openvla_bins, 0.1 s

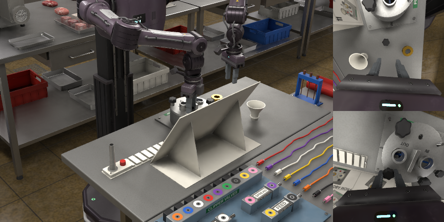R 100 -10 1887, -2 88 48, 46 -42 78, 30. L 283 -142 2038, -1 88 48, -46 -43 78, 41. Base. Camera 1013, 1 -87 -49

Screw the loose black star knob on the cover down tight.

128 128 128 128 128 128 96 128 128 128 128 128 128 96 128 128 128
